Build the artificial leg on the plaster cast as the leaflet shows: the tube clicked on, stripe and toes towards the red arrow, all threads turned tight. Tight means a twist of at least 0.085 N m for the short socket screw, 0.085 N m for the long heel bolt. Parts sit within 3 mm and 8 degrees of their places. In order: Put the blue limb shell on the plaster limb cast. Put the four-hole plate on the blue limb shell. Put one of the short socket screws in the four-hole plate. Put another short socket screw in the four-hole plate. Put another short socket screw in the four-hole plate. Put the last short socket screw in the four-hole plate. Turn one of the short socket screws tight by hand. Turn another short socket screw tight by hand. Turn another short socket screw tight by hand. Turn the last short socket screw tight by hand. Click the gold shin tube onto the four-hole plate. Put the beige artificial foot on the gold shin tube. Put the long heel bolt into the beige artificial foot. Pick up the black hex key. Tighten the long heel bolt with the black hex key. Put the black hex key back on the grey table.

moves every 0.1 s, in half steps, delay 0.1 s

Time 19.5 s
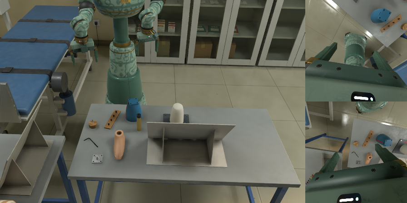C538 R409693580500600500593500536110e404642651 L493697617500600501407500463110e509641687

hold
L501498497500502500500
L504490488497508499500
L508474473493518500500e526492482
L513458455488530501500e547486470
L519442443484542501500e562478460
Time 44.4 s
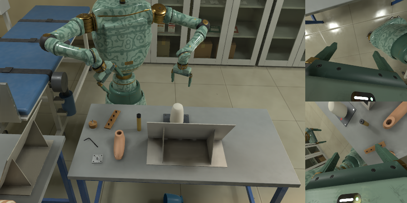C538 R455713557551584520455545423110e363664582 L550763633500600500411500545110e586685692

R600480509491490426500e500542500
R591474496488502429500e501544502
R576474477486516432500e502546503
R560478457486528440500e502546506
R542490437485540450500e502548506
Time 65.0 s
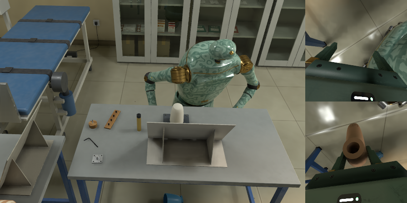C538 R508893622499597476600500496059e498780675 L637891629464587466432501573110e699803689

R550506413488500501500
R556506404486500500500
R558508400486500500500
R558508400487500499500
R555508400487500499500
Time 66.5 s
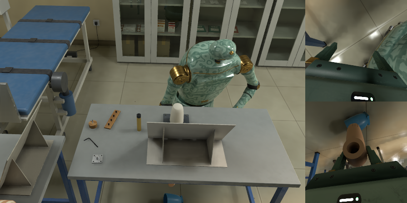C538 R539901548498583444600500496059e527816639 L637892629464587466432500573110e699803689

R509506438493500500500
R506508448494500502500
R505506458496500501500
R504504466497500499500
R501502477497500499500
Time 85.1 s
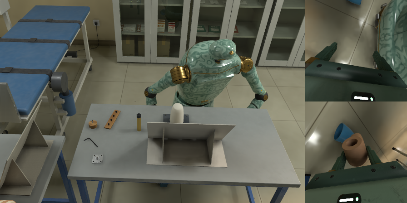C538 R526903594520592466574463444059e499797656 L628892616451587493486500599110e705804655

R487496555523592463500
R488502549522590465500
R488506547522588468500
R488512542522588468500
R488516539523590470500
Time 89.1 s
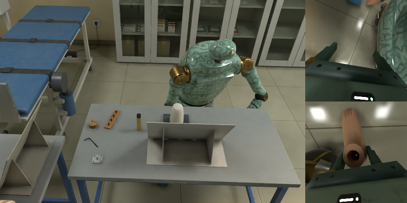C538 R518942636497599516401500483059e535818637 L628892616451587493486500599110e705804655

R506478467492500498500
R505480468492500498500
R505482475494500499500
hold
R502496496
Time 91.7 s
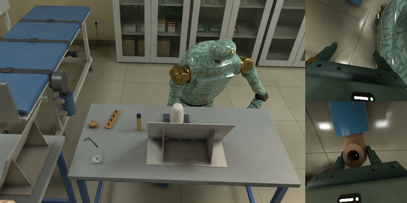C538 R522942610499600506401500484059e535818623 L628892616451587493486500599110e705804655

hold
hold
hold
R502500499494500499500
R501502497489500498500
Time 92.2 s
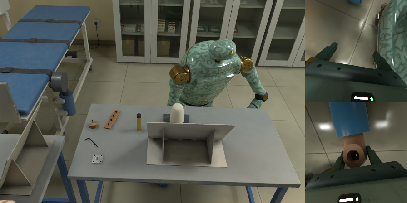C538 R522942609499600506401500484059e535818623 L628892616451587493486500599110e705804655

R499502496483500497500
R500502493481500496500
R500500493479500497500
R500500493480500499500
R500498490481500496500
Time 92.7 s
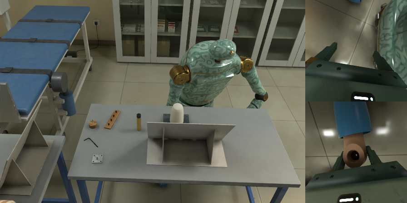C538 R522943608502600492401500484059e534818625 L628892616451587493486500599110e705804655

R502494484481500496500
R502490474475500495500
R508484466469500494500
R507478461465500495500
R507474464465500495500
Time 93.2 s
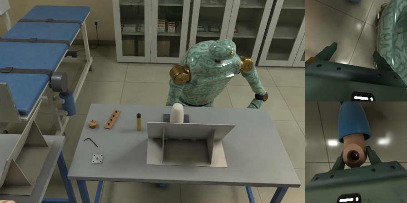C538 R523941602506596472401501484059e534818627 L628892616451587493486500599110e705804655

R505468465462500494500
R506464467462500494500
R505460465463500496500
R505460465465500495500
R506462467469500494500
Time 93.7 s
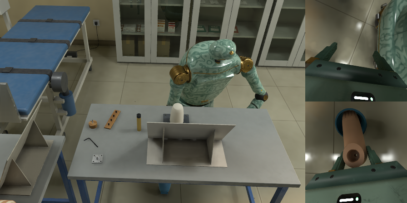C538 R524933593509582443401500484059e536819630 L628892616451587493486500599110e705804655

R506466469473500496500
R505470475479500497500
R503476479484500498500
R504486488492498498500
hold
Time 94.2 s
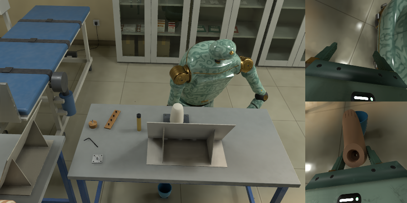C538 R525926586512568427401500484059e537819630 L628892616451587493486500599110e705804655

R500498500497500499500
R500498500
hold
hold
R484484498504494502500
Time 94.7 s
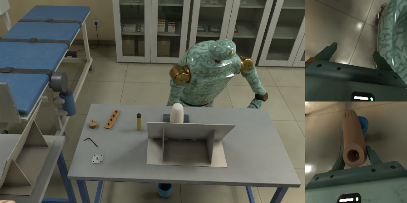C538 R526925585512566426401500484059e536819629 L628892616451587493486500599110e705804655

R472468487506484508500e532496575
R475450466503466529500e521492577
R483446451499448549500e508490555
R486446444494436562500e501492533
R489454445492432566500
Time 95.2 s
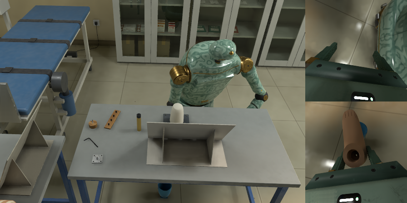C538 R521917579515572432410483461059e540817643 L628891616451587493486500599110e705804655

R495460446489430566500
R496462445490430567500
R496466445491428569500
R499468445493426568500
R501468444493424568500
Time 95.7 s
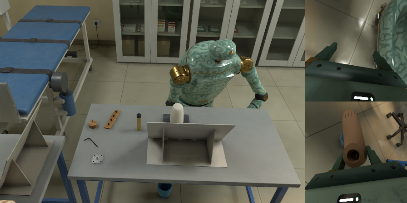C538 R519908565513576436474440424059e538816645 L628892616451587493486500599110e705804655

R501470441495426567500
R503472440496426568500e486504473
R503474440497424567500e486506466
R505478436500424568500e484506458
R507482432504426567500
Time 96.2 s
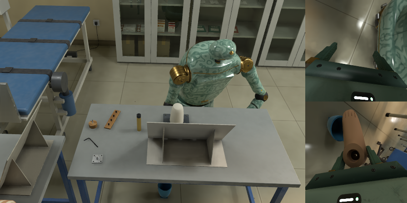C538 R520901550507580440562450440059e533817639 L628892616451587493486500599110e705804655

R512490429508436562500
R515500434511450555500
R517514454511472538500
R517524479509490520500
R512532507504500507500
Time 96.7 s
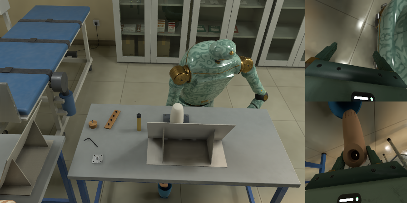C538 R523901533494585448598496482059e534818624 L628892616451587493486500599110e705804655

R509532523
R505532525
R502530518
R500526510
R500518507
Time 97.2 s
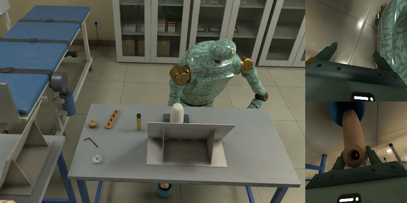C538 R525909536492586449598499482059e537819621 L628892616451587493486500599110e705804655

R502510503
hold
hold
R498496501501500502500
hold
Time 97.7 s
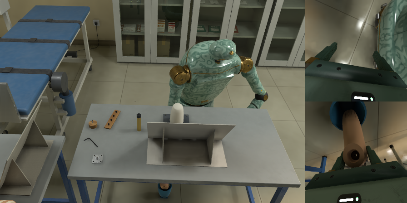C538 R525912537492586449598499482059e537818619 L628892616451587493486500599110e705804655

R500498500
hold
R501500502
R501506504
R500514510
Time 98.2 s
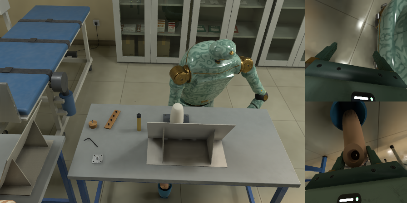C538 R525913537491586450598500482059e537819619 L628892616451587493486500599110e705804655

R499520513
R500522514
R502522511
R501522509
R502520506
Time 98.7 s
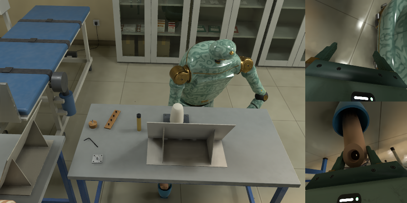C538 R525919540491586449598500482059e537818617 L628892616451587493486500599110e705804655

R501518504
R500512507
R498506511
R500502514
R500500514
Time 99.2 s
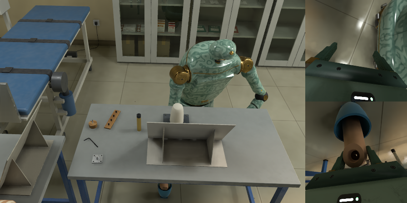C538 R525922542491586450598500482059e537818613 L628892616451587493486500599110e705804655

R500498514
R500498517
R500498522498498501500
R501498526
R501500530500498500500
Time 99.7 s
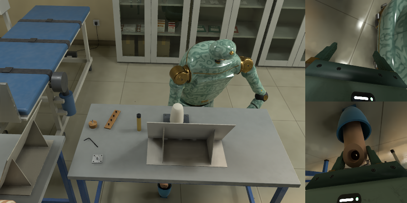C538 R525922547491586449599500483059e537818618 L628892616451587493486500599110e705804655

R502500528502498499500
R501498526502496499500
R500498529
R500500529501498502500
R500500529501498502500
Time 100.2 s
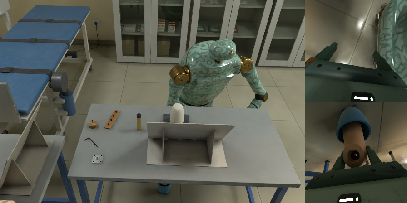C538 R526922554493586449599500485059e535819625 L628892616451587493486500599110e705804655

R500500529
R500498529500496500500
R501500526
R501498519
R501498512502500499500
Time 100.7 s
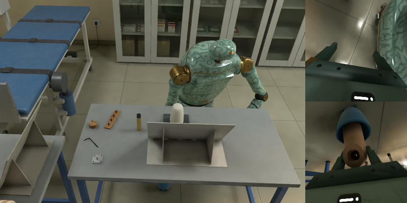C538 R526923561493586449599500487059e534818632 L628892616451587493486500599110e705804655

R499498506
hold
hold
R500498507
R501498516
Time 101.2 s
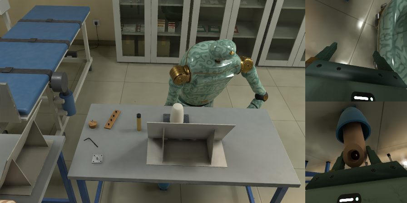C538 R526923562494586450599500487059e534818633 L628892616451587493486500599110e705804655

R501500523
R502500525
R502498528500498500500
R502498535
R501500540
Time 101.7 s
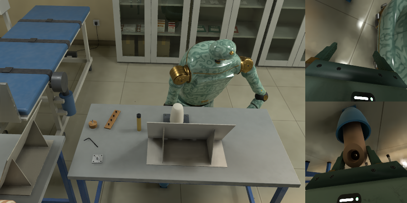C538 R526923568494586450599500488059e534818638 L628892616451587493486500599110e705804655

R502500542502498499500
R502500542503496501500
R503500544
R505500543500498500500
R505500543500498500500
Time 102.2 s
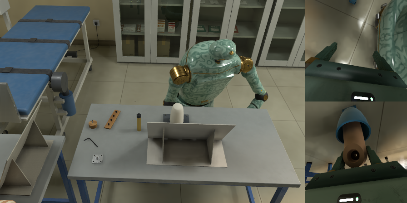C538 R527923579495587450599500490059e533816646 L628892616451587493486500599110e705804655

R502500542502496499500
R502500542
R501500540
R503500539501498502500
R501498530
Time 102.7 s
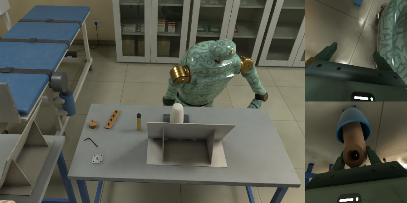C538 R528923590496587451600500492059e533814653 L628892616451587493486500599110e705804655

R501498523
R502498518
R500498514
R499496506
R499492496
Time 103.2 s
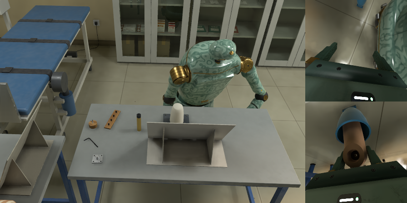C538 R528923595496587451600500492059e533812656 L628892616451587493486500599110e705804655

R498488489
R497482488
R498472487
R500462490
R500458493
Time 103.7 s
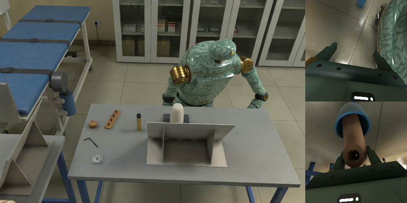C538 R527918592496587451600501492059e532811658 L628892616451587493486500599110e705804655

R499458491499498498500
R500458490
R499456488
R500458486
R499460484
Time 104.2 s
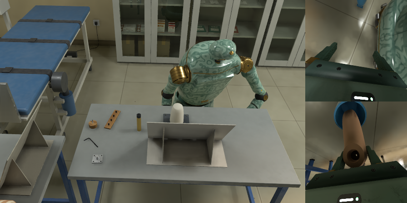C538 R527907590497587451600500493059e531807665 L628892616451587493486500599110e705804655

R500464483
R500470486
R498482489
R498492497
hold
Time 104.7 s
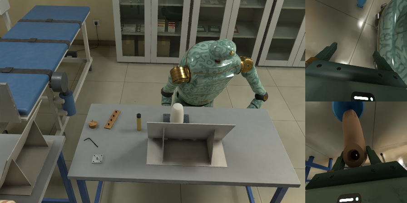C538 R527900586497587451600500493059e530806667 L628892616451587493486500599110e705804655

hold
R487488513503508501500
R471474529507516500500
R453458549511526502500
R437448560514532503500e504466545
R428440566517536503500e492462544
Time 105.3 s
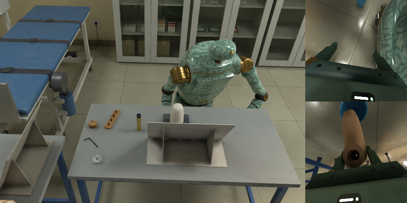C538 R521895592491589456598501483059e532803672 L628892616451587493486500599110e705804655

R425438563516536502500e477458540
R425436563516536502500e480460535
R422432563516536502500e485462532
R422428560516538502500e489464530
R424424559513538501500e488464525
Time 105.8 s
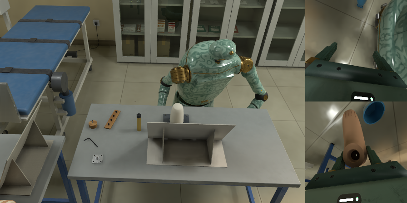C538 R502879608478594474588508453059e528792683 L628892616451587493486500599110e705804655

R423420557513536501500e484462526
R425416556512534499500
R427414552509530499500
R429410548507528500500
R430406543504524499500
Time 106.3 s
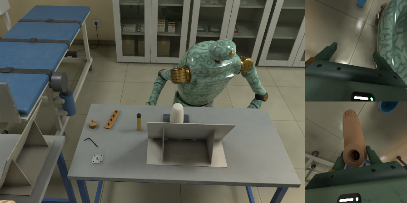C538 R483858623473596492569514429059e523781690 L628892616451587493486500599110e705804655

R433404536502520499500e471444517
R438404530498514501500e479440519
R442402525495508503500e485434520
R446400520495500506500
R447396514493494507500e498444516
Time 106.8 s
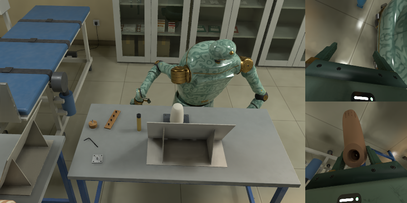C538 R466833632472596497557514419059e515765695 L628892616451587493486500599110e705804655

R448392506490486510500e512468514
R452388501487480513500e517476510
R457386493488472518500e518490509
R463386484489464522500e516500506
R466386475491458526500e505494504
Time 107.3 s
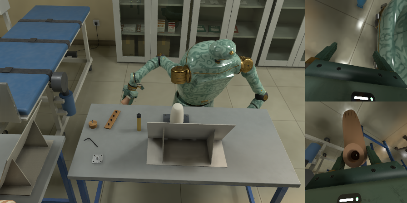C538 R454805633464592484567513427059e517755698 L628892616451587493486500599110e705804655

R471388469491452530500e497488499
R477390460494448533500e491494497
R483392451496444537500
R488394440499438542500
R494396431503434547500e463510481
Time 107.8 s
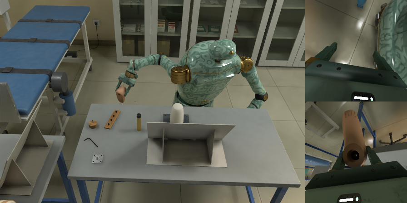C538 R447776623454580461587531461059e516752698 L628891616451587493486500599110e705804655

R502400421506430552500
R508406412510428554500
R512416404512426557500
R518426398516424559500e419510444
R522438393519426560500
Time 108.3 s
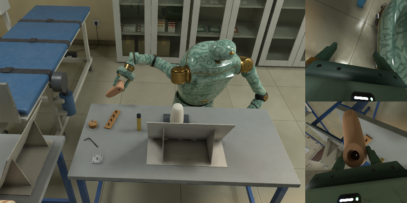C538 R448752602456564437571568519059e502753691 L628891616451587493486500599110e705804655

R526450388520426561500
R528464384523428562500
R528476382524428561500e421492406
R528490382525430558500
R528502382524432556500
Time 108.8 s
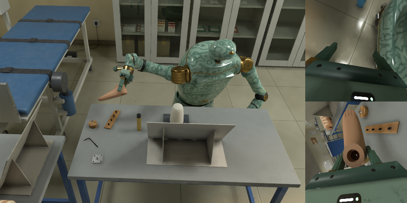C538 R454740572472559424500579562059e481751670 L628892616451587493486500599110e705804655

R526518385524436554500
R523530388526438552500
R516544392527440550500
R514556399527440547500
R506570409528444544500
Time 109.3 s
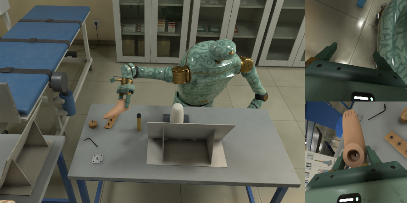C538 R460746542489569428431547556059e468747642 L628892616451587493486500599110e705804655

R501582420526446542500
R493590432526448538500
R487592449524452535500
R486584469518466526500
R490570485510482515500
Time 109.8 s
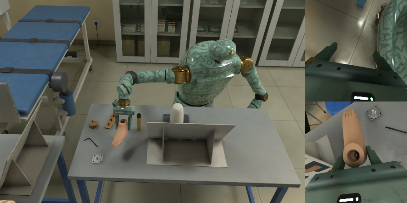C538 R460767522496582443402508519059e466745621 L628892616451587493486500599110e705804655

R494556499504494507500
R495546503
R498532504
R499520503
R499512503
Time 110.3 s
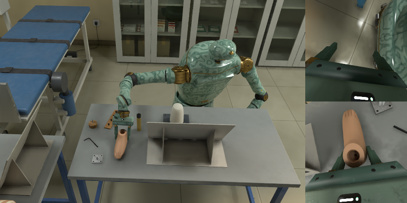C538 R459782520494585447401500510059e466746620 L628892616451587493486500599110e705804655

R499508503e500510500
hold
hold
hold
R498508501500500500526
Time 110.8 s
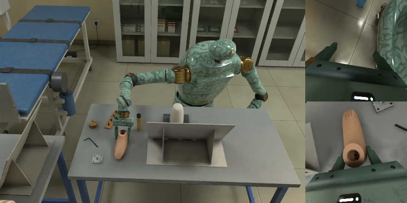C538 R459783520495584447401501511059e466748620 L628892616451587493486500599110e705804655

R498506501
R498498501
R499492503
hold
R498496501
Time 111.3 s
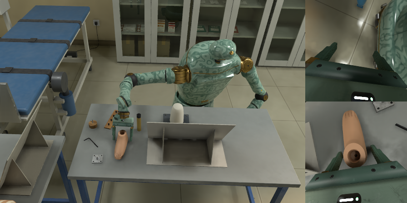C538 R459783520495584447401501511085e466748620 L628892616451587493486500599110e705804655

R501486504
R501474509
R500456514
R501444519
R500440524
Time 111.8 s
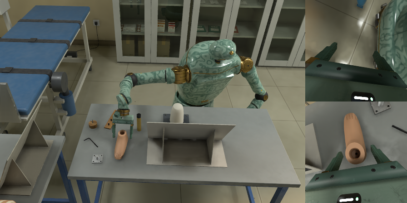C538 R459778521495584446401501511085e466748621 L628892616451587493486500599110e705804655

R496442534498500501525
R487452559494498502500
R479462587492498503500e503516575
R479470604491498501500
R486476611491498501500
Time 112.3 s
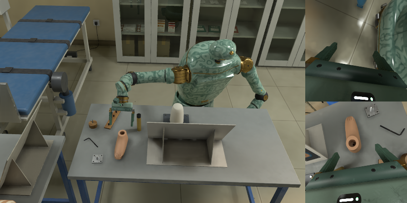C538 R457764534494582443401499510110e466750630 L628892616451587493486500599110e705804655

R493484614492498498500
R495488614493498497500
R497494616494500495500
R501500618494502492500
R505510618496502491500
